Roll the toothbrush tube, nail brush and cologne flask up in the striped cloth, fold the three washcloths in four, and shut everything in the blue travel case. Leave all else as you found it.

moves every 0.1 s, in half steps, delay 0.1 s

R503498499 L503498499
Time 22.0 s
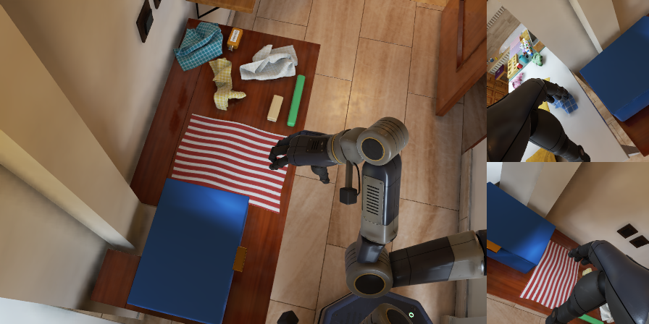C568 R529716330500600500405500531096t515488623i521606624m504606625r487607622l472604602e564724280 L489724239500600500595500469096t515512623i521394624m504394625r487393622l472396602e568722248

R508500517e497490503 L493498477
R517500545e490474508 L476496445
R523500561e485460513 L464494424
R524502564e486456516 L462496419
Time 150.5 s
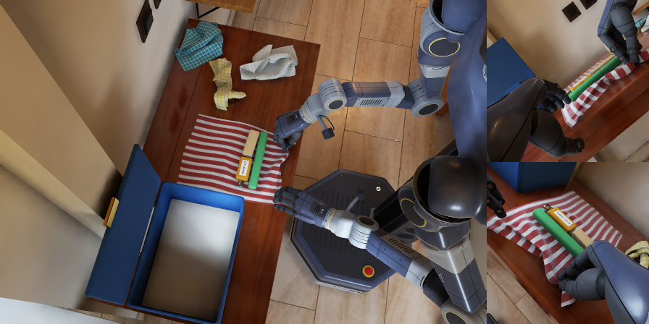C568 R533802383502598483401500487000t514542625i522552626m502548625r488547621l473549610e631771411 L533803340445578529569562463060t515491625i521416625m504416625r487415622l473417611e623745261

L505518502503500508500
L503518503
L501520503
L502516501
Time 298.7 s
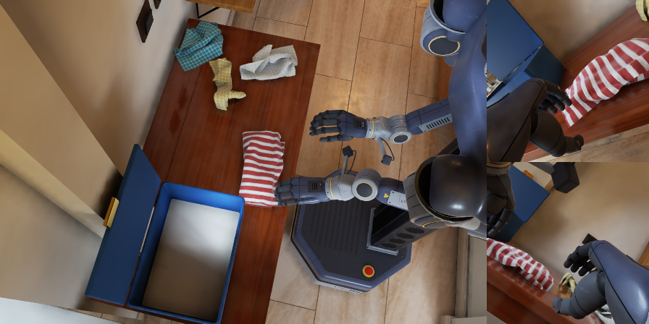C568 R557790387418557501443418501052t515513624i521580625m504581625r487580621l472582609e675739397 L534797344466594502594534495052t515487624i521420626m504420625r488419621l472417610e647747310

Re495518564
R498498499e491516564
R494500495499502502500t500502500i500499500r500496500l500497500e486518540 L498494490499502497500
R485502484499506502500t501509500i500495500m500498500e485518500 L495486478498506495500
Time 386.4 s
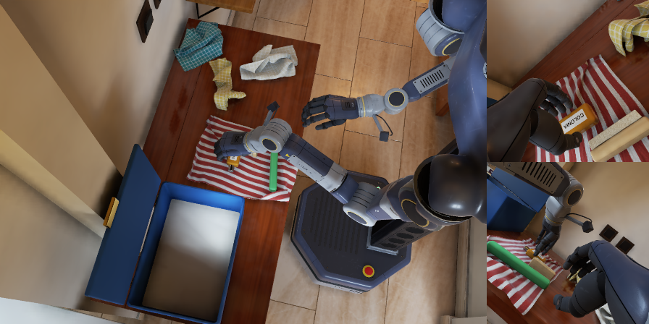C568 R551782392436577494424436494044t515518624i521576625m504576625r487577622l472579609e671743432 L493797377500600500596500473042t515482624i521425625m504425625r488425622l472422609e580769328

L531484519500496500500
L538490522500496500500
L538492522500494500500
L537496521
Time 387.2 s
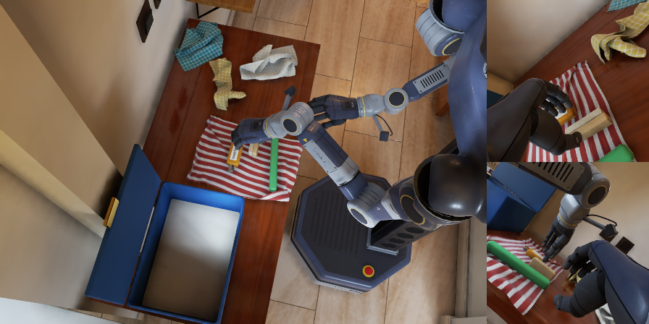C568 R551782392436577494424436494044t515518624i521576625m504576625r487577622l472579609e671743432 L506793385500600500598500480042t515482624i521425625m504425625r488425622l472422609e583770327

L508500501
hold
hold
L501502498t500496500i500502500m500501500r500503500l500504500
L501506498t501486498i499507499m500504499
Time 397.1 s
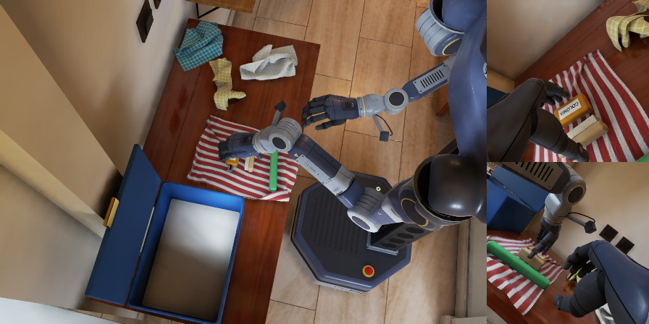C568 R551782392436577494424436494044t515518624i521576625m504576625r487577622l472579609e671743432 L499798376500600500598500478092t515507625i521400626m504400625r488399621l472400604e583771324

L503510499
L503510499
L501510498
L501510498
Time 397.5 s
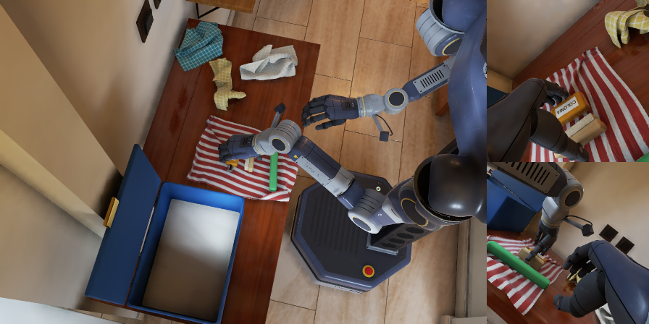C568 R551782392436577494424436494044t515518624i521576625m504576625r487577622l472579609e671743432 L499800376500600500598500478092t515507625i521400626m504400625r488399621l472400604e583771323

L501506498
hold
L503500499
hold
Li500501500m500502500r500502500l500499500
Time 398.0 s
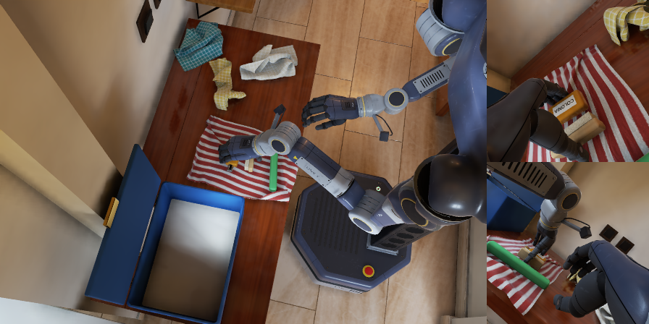C568 R551782392436577494424436494044t515518624i521576625m504576625r487577622l472579609e671743432 L499802376500600500598500478092t515507625i521400626m504400625r488399621l472400604e584771323

L500498500t500491500i500509500m500511500r500511500l500506503
L498498499t500489500i500511500m500513500r500513500l500508504
L496500498i500510499m500512500r500512500l500510504
L496500500t500492499i500510499m500505500r500505500l500511502
L497498501t500492500i500504500m500505500r500505500
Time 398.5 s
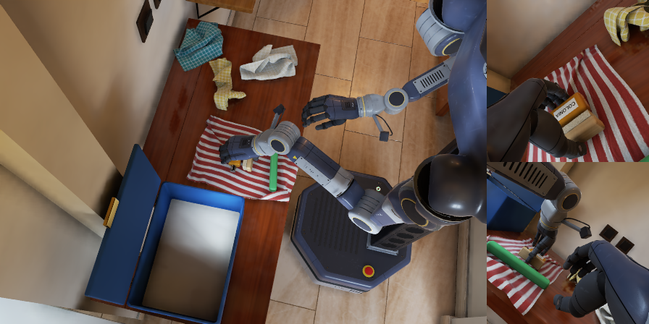C568 R551782392436577494424436494044t515518624i521576625m504576625r487577622l472579609e671743432 L498802376500600500598500478071t515497625i521411626m504412625r488412621l472407608e583771323

L498498499t500496500i500504500m500504500l500504500
L498498499t500499500m500501500r500506500l500503500
L497498501t500496500i500505500
L497498501t500490500i500506500m500501500
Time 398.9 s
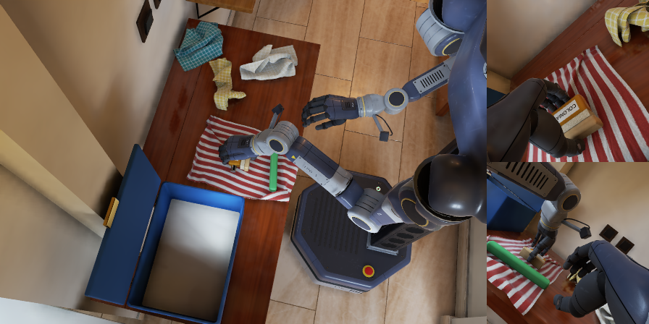C568 R551782392436577494424436494044t515518624i521576625m504576625r487577622l472579609e671743432 L497802376500600500598500478062t515493625i521416625m504416625r488417621l472416609e583771324

L498498499t501487500i500506500m500502500r500501500
Li500506500
L501498498t500486499i500508500m500503500r500502500l500502500
Lt500487499r500502500
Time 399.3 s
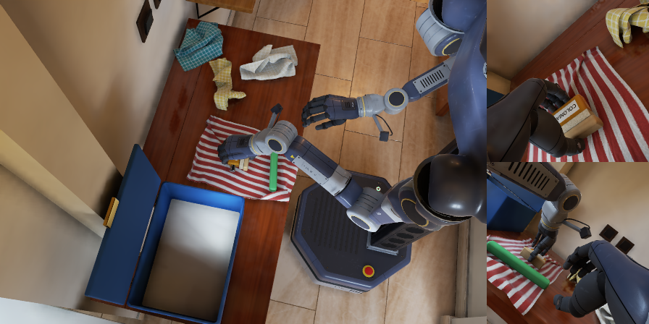C568 R551782392436577494424436494044t515518624i521576625m504576625r487577622l472579609e671743432 L497802377500600500598500478060t515491625i521416625m504416625r488418622l472418609e582771324

Ll500502500
Li500509499
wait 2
Lt500491500i500505500m500502500r500501500
Lt500498500i500501500m500501500
Lt500501500i500499500m500499500r500499500l500499500
Lt500502500i500497500m500497500r500497500l500497500
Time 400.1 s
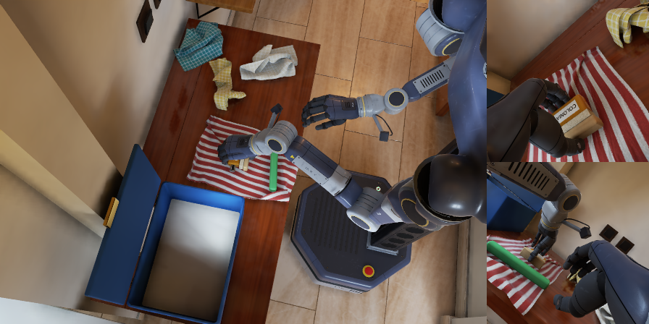C568 R551782392436577494424436494044t515518624i521576625m504576625r487577622l472579609e671743432 L497802377500600500598500478061t515493625i521416625m504417626r488418622l472420609e582771324

Lt500503500i500496500m500496500r500496500l500496500
Lt500504500i500495500m500494500r500493500l500493500
Lr500494500l500490499
Lt500501500l500493499
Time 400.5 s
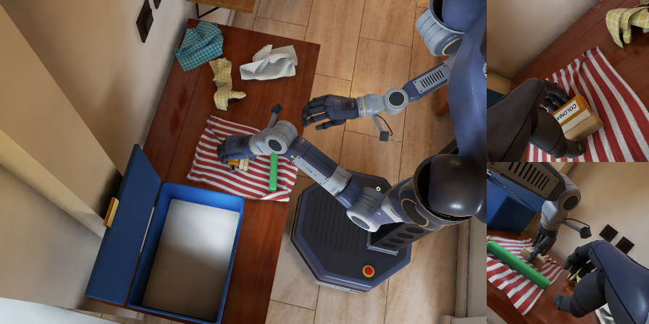C568 R551782392436577494424436494044t515518624i521576625m504576625r487577622l472579609e671743432 L497802377500600500598500478070t515496625i521411625m504411626r488412622l472413609e582771324

hold
Ll500499500
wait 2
L501486498
L501474498
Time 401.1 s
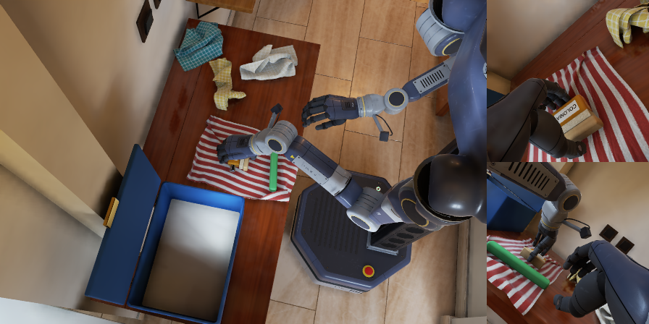C568 R551782392436577494424436494044t515518624i521576625m504576625r487577622l472579609e671743432 L497802377500600500598500478072t515496625i521410625m504410625r488410622l472408608e582771324

L502468501
L502468501
L501468498
L501470498e498496514
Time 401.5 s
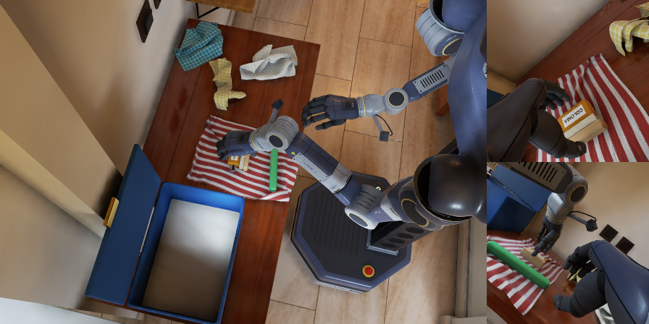C568 R551782392436577494424436494044t515518624i521576625m504576625r487577622l472579609e671743432 L496795377500600500598500478072t515496625i521410625m504410625r488410622l472408608e581770326

L503482499
hold
hold
L519494491500498500500t500497500i500504500m500504500r500504500l500504501
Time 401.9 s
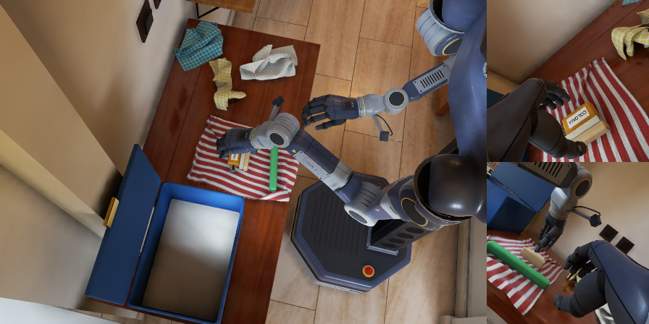C568 R551782392436577494424436494044t515518624i521576625m504576625r487577622l472579609e671742432 L497792377500600500598500478072t515496625i521410625m504410625r488410622l472408608e581770328

L536490483500496500500t500489500i500512500m500512500r500512500l500512501
L543490482500496500500m500512500
L543490482500494500500t500491500i500505500m500505500r500505500l500506499
L542490484500494500500t500498500i500503500m500503500r500503500
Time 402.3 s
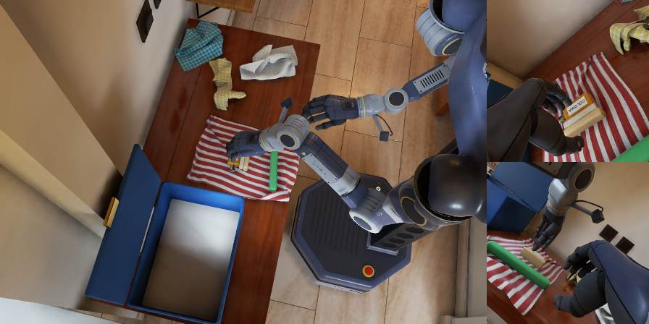C568 R551782392436577494424436494044t515518624i521576625m504576625r487577622l472579609e671742432 L504790374500600500598500481051t515487625i521421625m504421626r488420622l472420610e584771324

L542490484500494500500t500498500
L541490481500494500500t500498500i500503500
L539490482500496500500t500489498i499507499m500504499
L525494489t500499500i499500500m500501500
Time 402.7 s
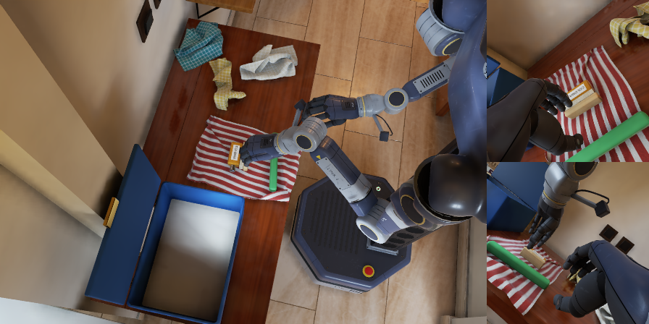C568 R551782392436577494424436494044t515518624i521576625m504576625r487577622l472579609e671742432 L513788370499600500599501486046t515484625i521423625m504422626r488422622l472420609e589772317

L508498497i500498500
Lm500498500
hold
hold
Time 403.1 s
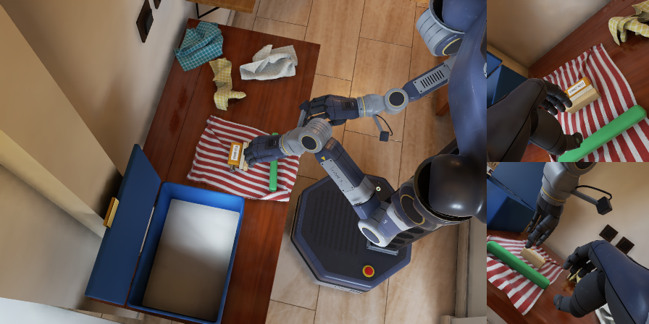C568 R551782392436577494424436494044t515518624i521576625m504576625r487577622l472579609e671743432 L515788369500600500599500486045t515483625i521423625m504423625r488422622l472420609e590772315

L501500498500498500500
Re504498491
Re512496475
Re514496465
Re514494465
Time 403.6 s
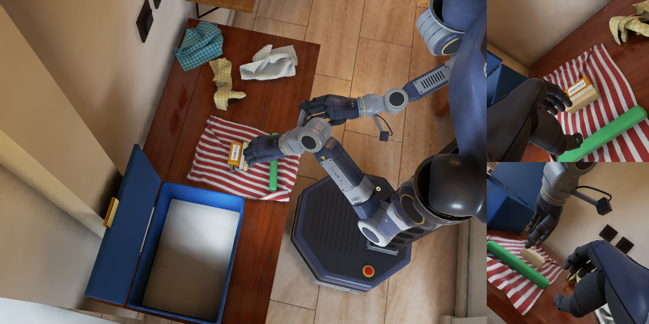C568 R551782392436577494424436494044t515518624i521576625m504576625r487577622l472579609e672742429 L515788369500600500599500487046t515483625i521423625m504422625r488422622l472420609e590772315

R498498504500498500500t500496500i500504500m500504500r500504500l500504500e513494462 L503498499
R489496524501496492500e513498438 L504500500
R480492544502496486500e504506394 L508502501
R476486548500496485500e483516367 L511502500500498500500
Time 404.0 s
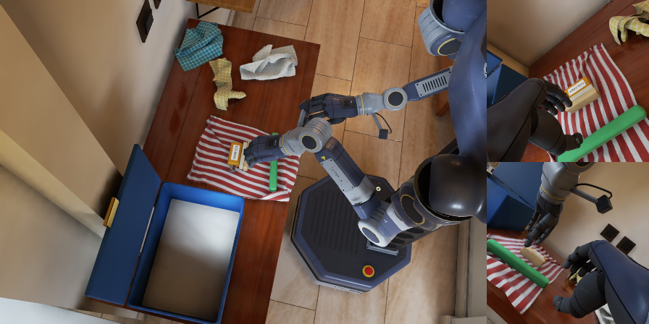C568 R550782394438578494422438492049t515515624i521579625m504579625r487580622l472582609e675741419 L515788369500600500599500487046t515483625i521423625m504422625r488422622l472420609e590772315

R476488548501496483500 L509500500
R478490549501494483500 L508500501
R477490551501494483500 L510504502500498500500
R477490551501496483500 L515508505500496500500
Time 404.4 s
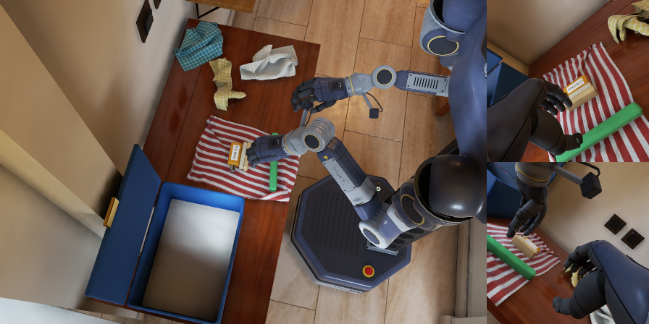C568 R545780405448585493415448489051t515514624i521580625m504580625r487581622l472582609e667748395 L517788370500600500599500488046t515483625i521423625m504422625r488422622l472420609e590772314

R475492550503496484500 L520510505500496500500
R465494539504496482500 L521510503500496500500
R454494529504496482500 L521512503500496500500
R450494528504498482500 L520512505500496500500
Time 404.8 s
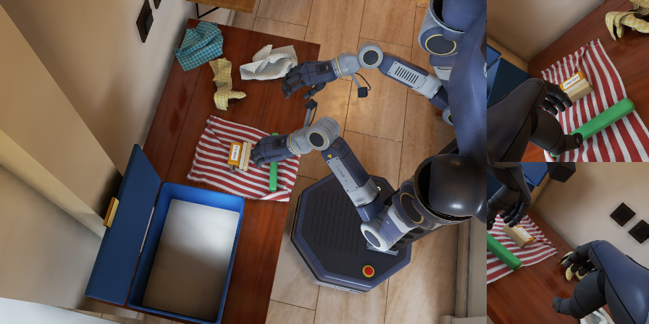C568 R538778416460592493410460485051t515514624i521580625m504580625r487581622l472582609e650762397 L521790371500600500600500491046t515483625i521423625m504422625r488422622l472420609e591772312

R450494528504498482500 L518514504500496500500
R451494526503498484500 L513520501
R453494527503498484500 L506524501
R453494527504496482500 L503526499
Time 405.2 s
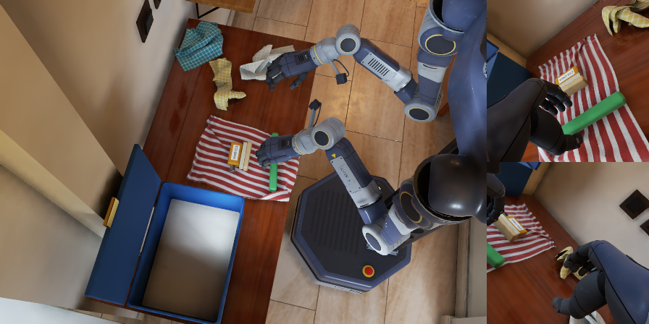C568 R527778423474596495405473482051t515514624i521580625m504580625r487581622l472583609e628771407 L524794371500600500600500493046t515483625i521423625m504422625r488422622l472420609e592772309

R451496526504496482500 L501526498
R449496525503498484500 L501526498
R454494523502498486500 L503524499
R476496513501498492500 L503514499
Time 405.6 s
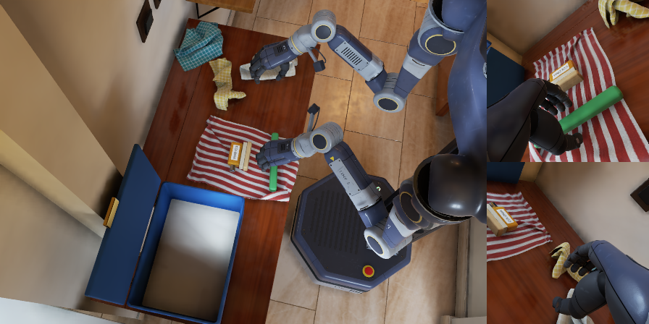C568 R517777429487599497403487480051t515514624i521580625m504580625r487581622l472583609e607772415 L524800371500600500600500493046t515483625i521423625m504422625r488422622l472420609e593772307

hold
R503498497502500501500
hold
hold
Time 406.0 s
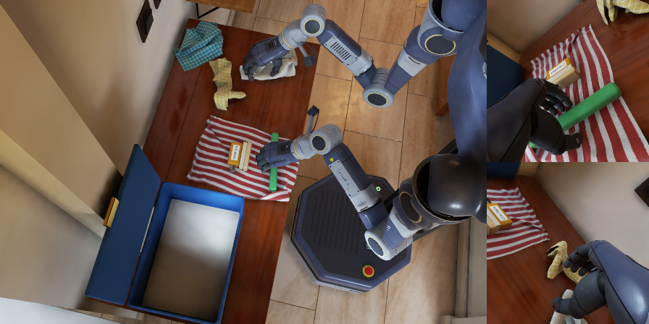C568 R513777431491600498403491479051t515514624i521580625m504580625r487581622l472583609e602771417 L524802372500600500600500493046t515483625i521423625m504422625r488422622l472420609e594772306

Lt500494500i500505500m500505500r500505500l500505500
hold
Lt500494500i500505500m500505500r500505500l500505500
Lt500495500i500505500m500505500r500506500l500505500
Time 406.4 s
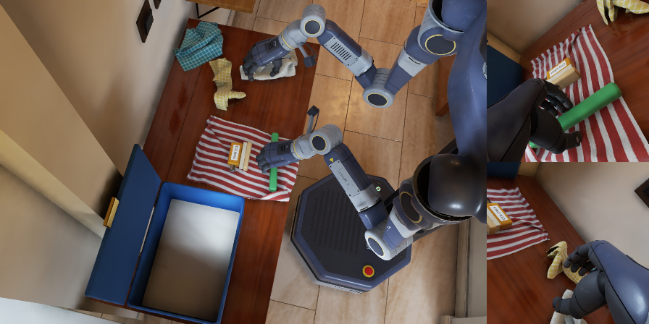C568 R513777431491600498403491479051t515514624i521580625m504580625r487581622l472583609e602771417 L524802371500600500600500493038t515479625i521426625m504426625r488426622l472424609e594772306

Lt500495500i500505500m500505500r500506500l500505500
Lt500495500i500505500m500505500r500506500l500505500
Lt500495499i500505500m500505500r500506500l500505500
Lt500495499i500505500m500505500r500506500l500505500
